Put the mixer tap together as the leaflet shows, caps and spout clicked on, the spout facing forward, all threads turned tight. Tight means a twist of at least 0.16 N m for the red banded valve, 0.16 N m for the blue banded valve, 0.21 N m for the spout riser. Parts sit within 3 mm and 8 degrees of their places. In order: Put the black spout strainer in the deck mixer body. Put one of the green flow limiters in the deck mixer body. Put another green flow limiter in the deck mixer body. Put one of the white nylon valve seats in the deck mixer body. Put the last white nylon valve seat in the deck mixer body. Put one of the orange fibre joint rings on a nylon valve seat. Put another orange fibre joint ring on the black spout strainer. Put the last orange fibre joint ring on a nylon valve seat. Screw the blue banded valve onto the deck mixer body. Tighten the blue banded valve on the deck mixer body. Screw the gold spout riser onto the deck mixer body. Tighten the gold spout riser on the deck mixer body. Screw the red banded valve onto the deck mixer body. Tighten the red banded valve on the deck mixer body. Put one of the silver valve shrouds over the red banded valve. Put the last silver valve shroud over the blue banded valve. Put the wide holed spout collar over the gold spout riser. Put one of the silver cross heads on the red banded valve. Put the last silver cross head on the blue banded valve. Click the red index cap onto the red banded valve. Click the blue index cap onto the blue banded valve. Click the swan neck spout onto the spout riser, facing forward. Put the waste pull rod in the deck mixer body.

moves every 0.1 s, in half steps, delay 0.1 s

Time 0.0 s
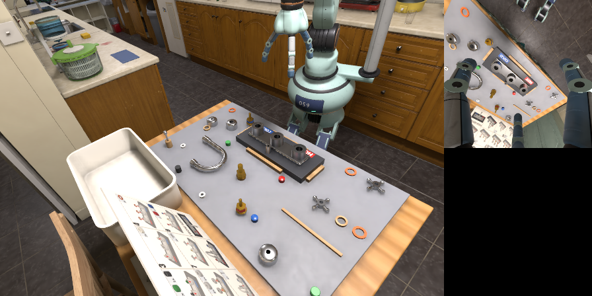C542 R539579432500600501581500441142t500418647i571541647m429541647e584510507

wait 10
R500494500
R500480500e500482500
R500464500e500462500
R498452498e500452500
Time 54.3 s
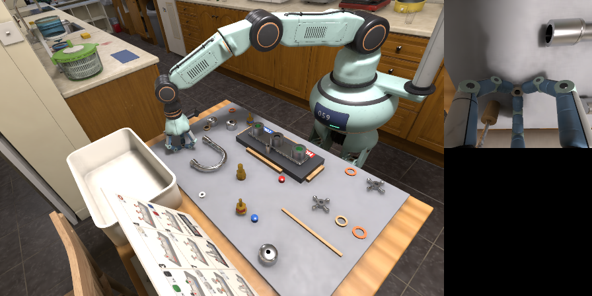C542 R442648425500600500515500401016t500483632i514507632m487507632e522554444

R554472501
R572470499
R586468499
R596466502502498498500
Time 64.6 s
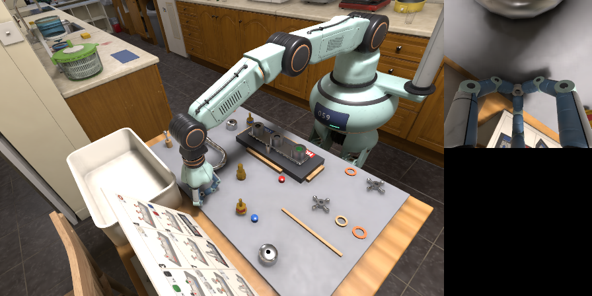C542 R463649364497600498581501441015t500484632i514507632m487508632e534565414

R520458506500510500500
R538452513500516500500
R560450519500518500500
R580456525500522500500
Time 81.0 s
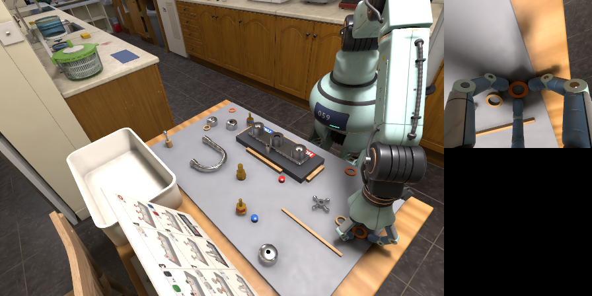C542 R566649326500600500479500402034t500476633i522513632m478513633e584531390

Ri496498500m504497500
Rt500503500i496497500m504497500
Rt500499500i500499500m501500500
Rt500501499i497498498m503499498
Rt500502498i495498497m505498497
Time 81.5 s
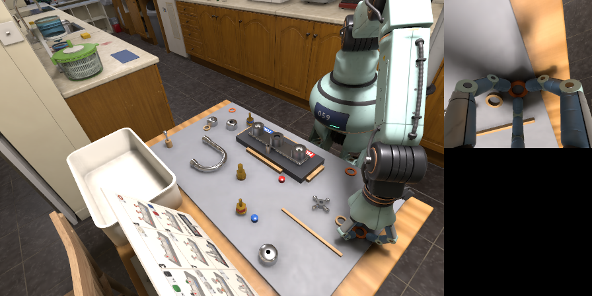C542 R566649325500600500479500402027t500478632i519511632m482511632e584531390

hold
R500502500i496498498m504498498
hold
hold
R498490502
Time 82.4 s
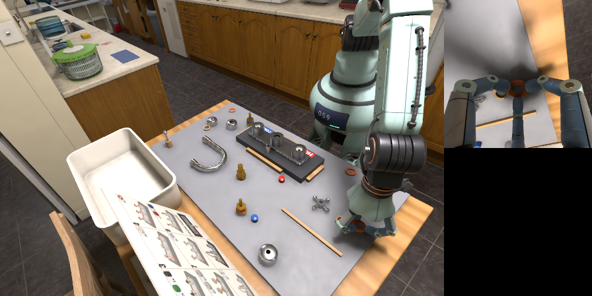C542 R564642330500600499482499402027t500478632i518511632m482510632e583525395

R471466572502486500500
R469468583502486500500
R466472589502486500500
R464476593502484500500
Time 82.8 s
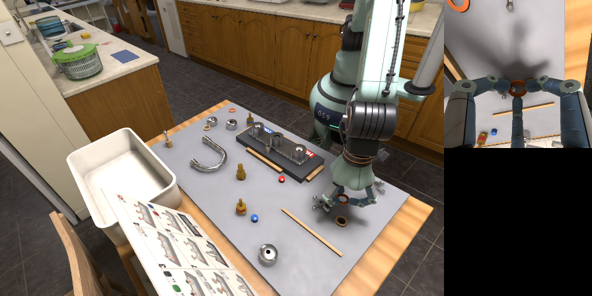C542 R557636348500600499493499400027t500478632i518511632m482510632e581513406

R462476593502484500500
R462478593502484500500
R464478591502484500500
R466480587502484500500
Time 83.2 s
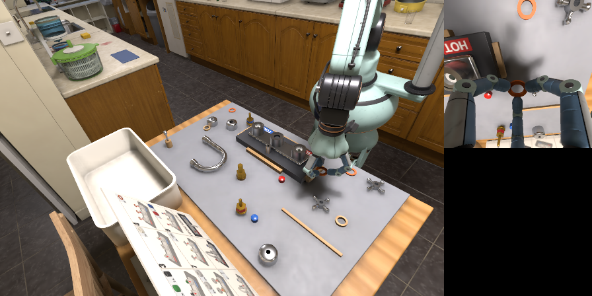C542 R550631368500600499505499400027t500478632i518511632m482509632e578503419

R469482579502486500500
R473486570502488500500
R477492558502490500500
R483498546502492500500
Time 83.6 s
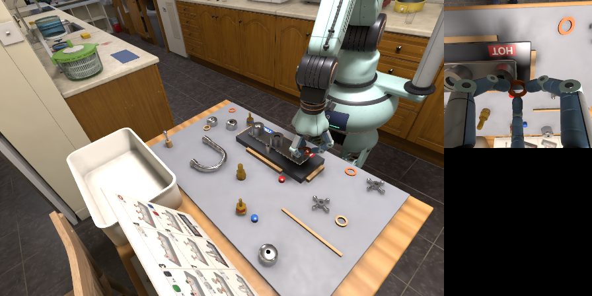C542 R544628384500600499515499401027t500478632i518511632m482509632e577498429

R487504532i497497498
R492504516
R498502506
hold
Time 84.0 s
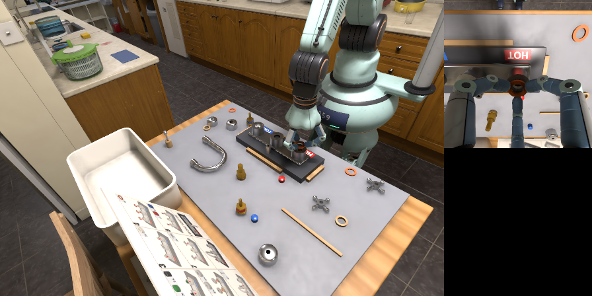C542 R542628389500600500517500401027t500477632i518510632m482509632e577498431

hold
hold
R498504498
R498508496
R500508496
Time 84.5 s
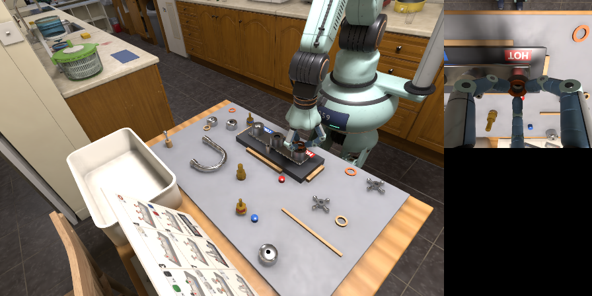C542 R542629389500600500517500401027t500477632i518510632m482509632e576498430

R500506498
R500506500
R500506500
R500504500
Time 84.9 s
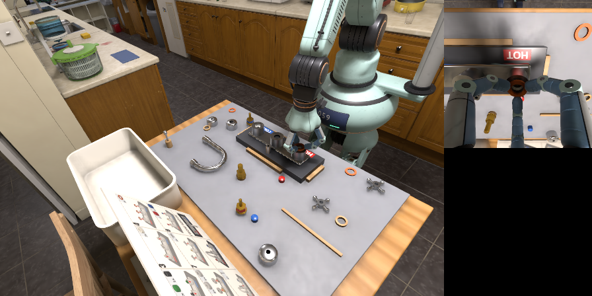C542 R542630388500600500517500401027t500477632i518510632m482509632e575499429

R500504500t500503498i497496498
R500504500
R500504500
hold
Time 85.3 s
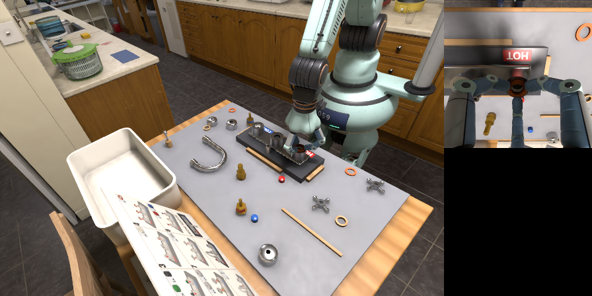C542 R542631388500600500517500401027t500477632i519510632m482509632e575499429

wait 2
Rt500502499i498498499m502499499
R500498500t500501500i499500500m501500500
R500496500t500498500i502501500m498501500
R500494500t500495500i504502500m496502500
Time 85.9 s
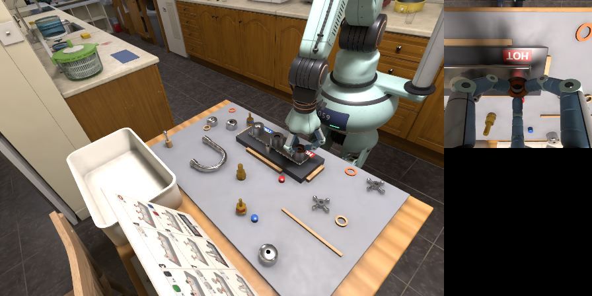C542 R542631388500600500516500401028t500476632i519510632m481510632e575499429

R500486500t500495500i505503500m494504500
R500478500i504503500
R500482500
R500494500500498500500
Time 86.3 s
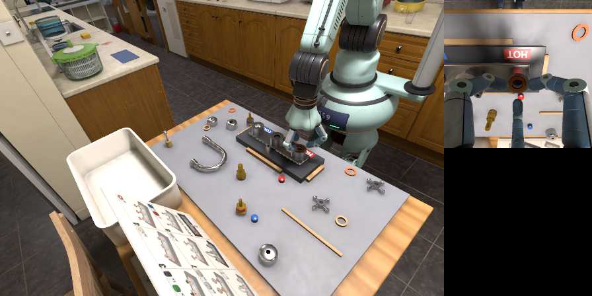C542 R542627388500600500516500401039t500472632i524513632m476513632e577497431

hold
hold
R518502494t500498500i502502500m498502500
R540506489
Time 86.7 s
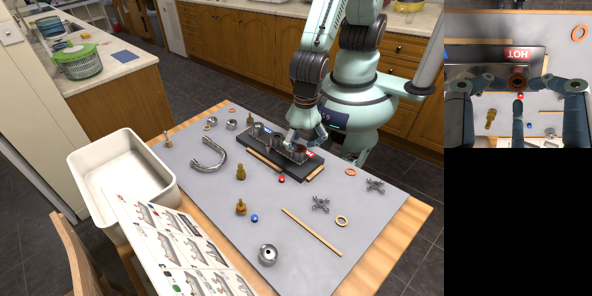C542 R544627388500600500517500402040t500472632i524514632m476514632e577497431

R558514483
R568524479500498500500
R576534477
R582540475498496500500
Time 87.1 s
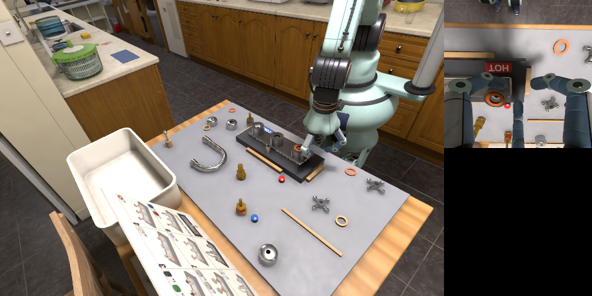C542 R558633383500600500518500402044t500470632i526515632m474515632e582498426

R582540477
R574538477500498498500
R562534481500498498500
R552532485
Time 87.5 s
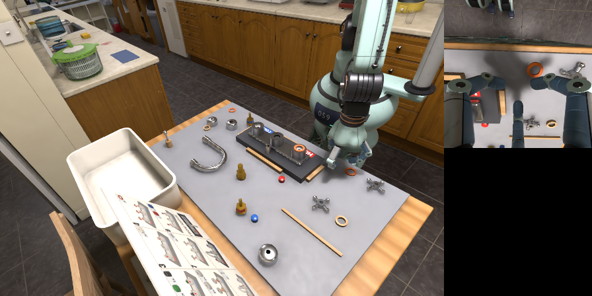C542 R574641378500600500520501402044t500470632i526515632m474515632e587502417

R538528489
R526524492
R514512496
R504504500
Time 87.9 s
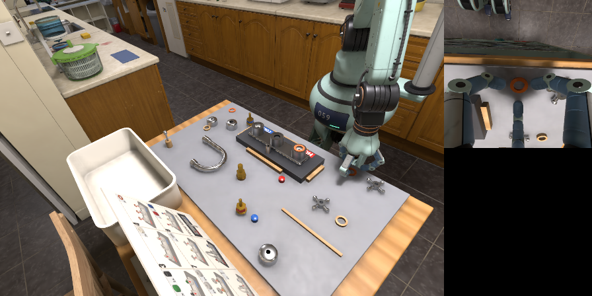C542 R581646376500600500520500402044t500470632i526515632m474515632e589505412

R500500500500498500500
hold
hold
hold
R498504498500496500500
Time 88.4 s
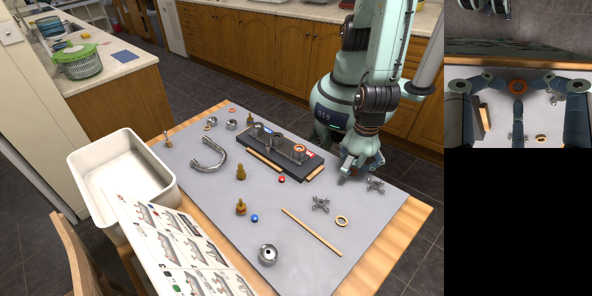C542 R581646376500600500521500402044t500470632i526515632m474515632e589505412

R496508496500492500500
R498510496
R500510498500498500500
R500508500
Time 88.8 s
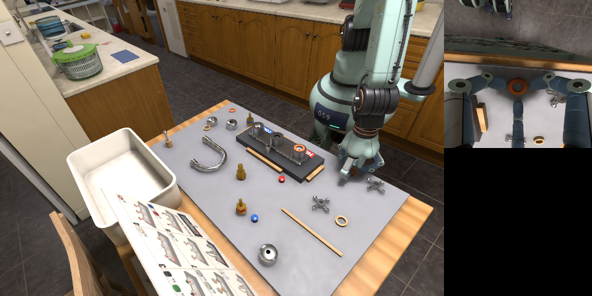C542 R580648375500600500525500403044t500470632i526515632m474515632e588506410

R500506500
R500504500
R500504500
R500504502
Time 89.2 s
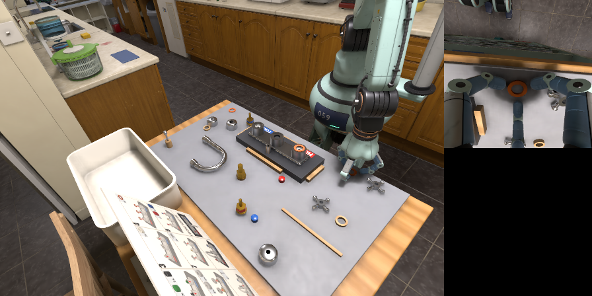C542 R580649375500600500525500403044t500470632i526515632m474515632e588507410

R500506502
R500506500
R500500500t500498501m501499500
Rt500501500i496498499m503498499
Rt500502499i494497498m505497498
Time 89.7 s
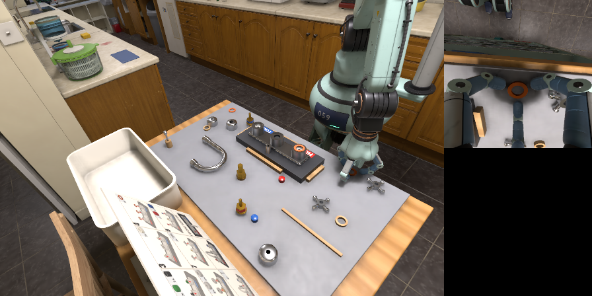C542 R580649376500600500525500403044t500470632i526515632m475515632e588507409

Rt500503499i495497498m505497498
Rt500504499
hold
Rt500504501i499499502m502499502
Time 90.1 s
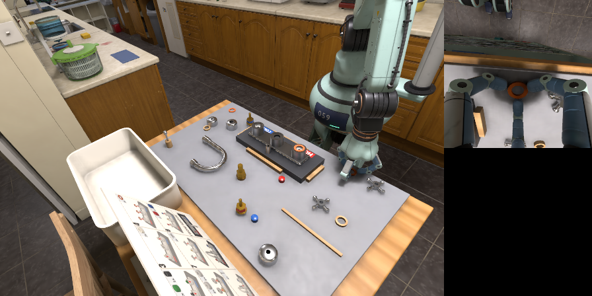C542 R580650376500600500525500403034t500473631i521512630m479512630e588507409

Ri499499503
Rt500503501i498499502m502499502
Rt500504501i497498501m503498501
Rt500504500i496498500m504498500
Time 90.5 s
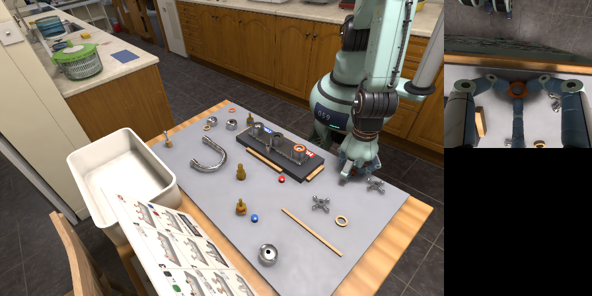C542 R580649376500600500525500403029t500477632i520511632m481511632e588507409

Rt500499500i499500500m500499500
Rt500501498i497498498m503498498
Rt500503498i495497497m504497497
Ri496497497
Ri496498498
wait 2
R500488500
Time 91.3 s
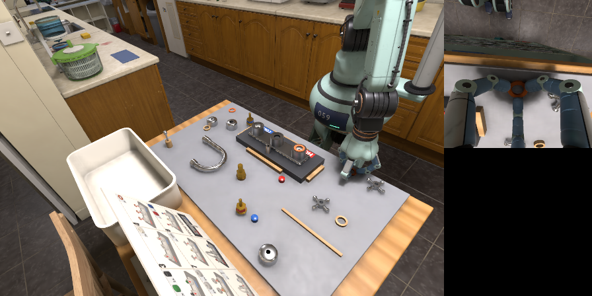C542 R580649375500600500525500403026t500478632i518510632m482510632e588507410

R498474502
R490462506
R478454512500502500500i496497497m505498497
R460450521
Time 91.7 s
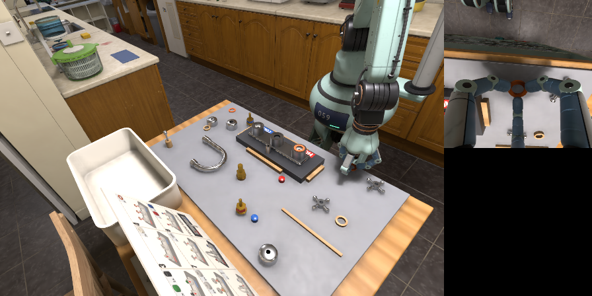C542 R578641377500600500525500403026t500478632i518511632m482510632e588502416

R443452531500502500500
R431460539500504500500
R421466545
R417472547502504500500
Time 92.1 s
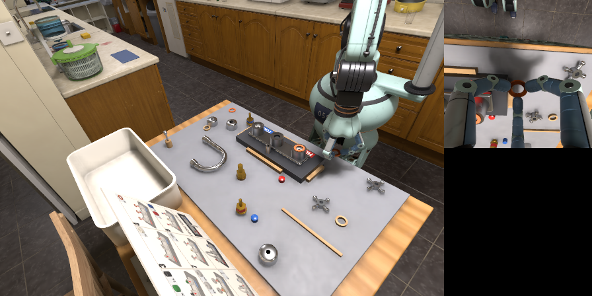C542 R561631387501600500522499402026t500478632i518510632m482510632e584496428

R415474547
R415478547500504502500
R415480547500504502500
R421484545
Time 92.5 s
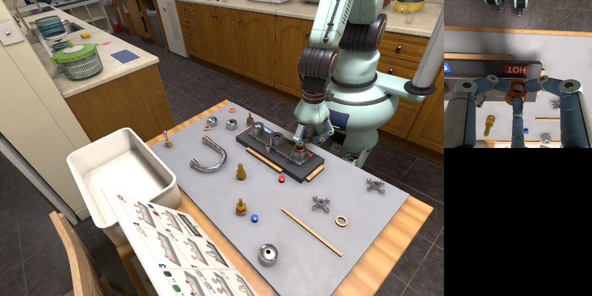C542 R545627396501600499520499402026t500478632i518510632m482510632e579494436

R427490539502502502500
R435498533502504502500
R445504529
R462512521
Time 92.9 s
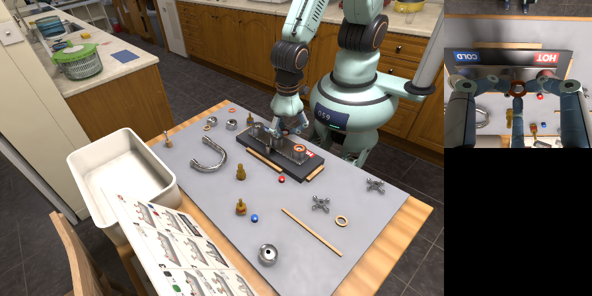C542 R531626404501600500518499402026t500478632i518510632m482510632e573496439

R478518514t500502499i498498499m503499499
R490514506
hold
hold
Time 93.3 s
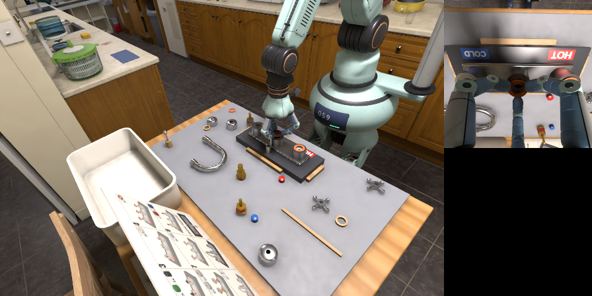C542 R528628406500600500518500402026t500478632i518510632m482510632e570497438

hold
R502502500
R504506500
R504508500
R502508500
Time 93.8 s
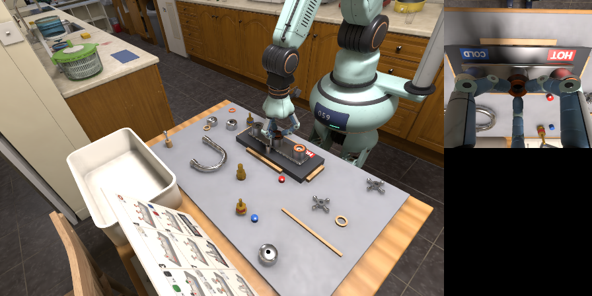C542 R528629406500600500518500402026t500478632i518510632m482510632e570497438

R500508500
R500506500
R500504500
R500504500
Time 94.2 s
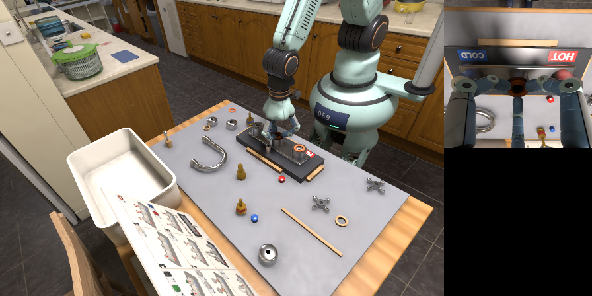C542 R528631406500600500518500402026t500478632i518510632m482510632e569498437

hold
hold
Rm502499499
R500498500t500501500i499499500m501500500
Rt500499500i501501500m499501500
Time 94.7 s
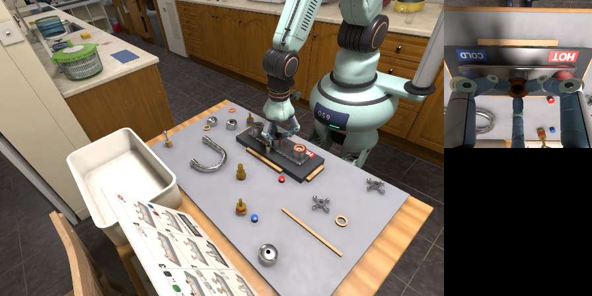C542 R528631406500600500518500402026t500478632i518510632m482510632e569498437

R500494500t500496500i503502500m497502500
R500484500t500494500i505503500m494503500
R500478500i505503500
R502484500m496502500
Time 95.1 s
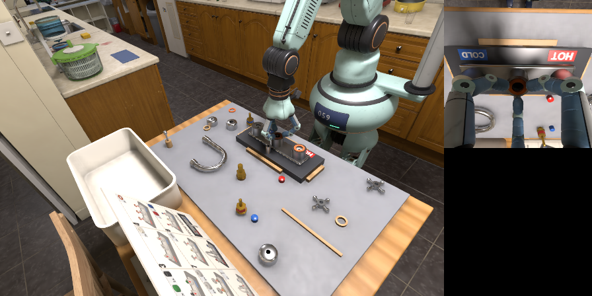C542 R528629406500600500518500402035t500474632i522512632m479512632e571497438

R500494500
hold
hold
R492496518t500498500i502501500m498501500
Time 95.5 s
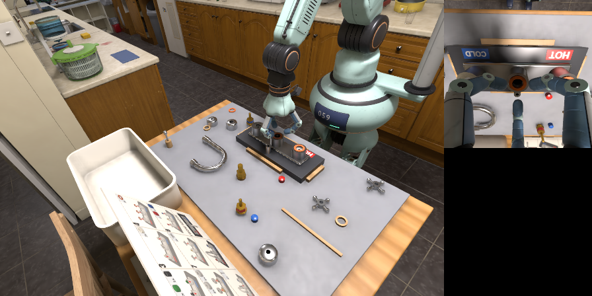C542 R528627406500600500518500402040t500472632i524514632m476514632e572496439

R481492538
R471496554500502500500
R465502563
R459506575
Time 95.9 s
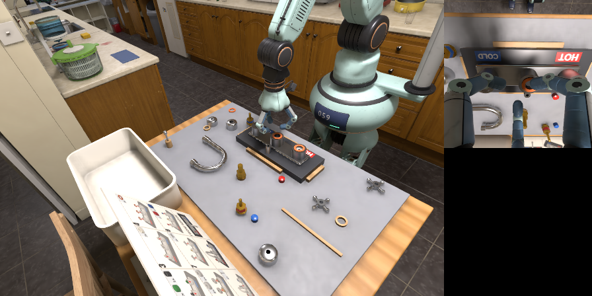C542 R524626415500600500517500401043t500470632i526515632m474515632e570496444

R455510583
R454512587
R452512587
R452512587
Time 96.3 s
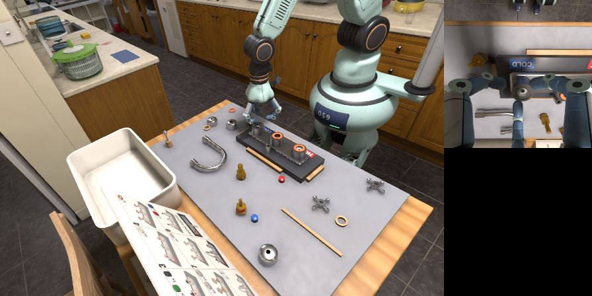C542 R514629434500600499517499401043t500470632i526515632m474515632e563497451

R454512587
R454514587502502500500
R453514585
R453516585
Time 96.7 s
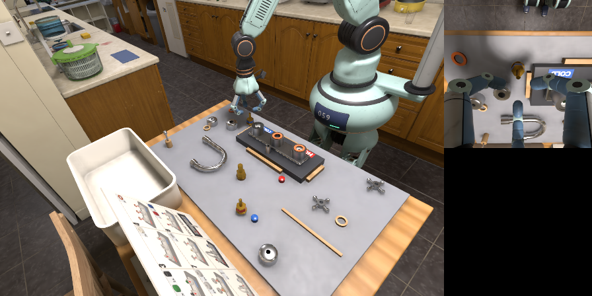C542 R504631453501600499516499401043t500470632i526515632m474515632e556501459

R457520585
R461526577
R463530569
R471536554
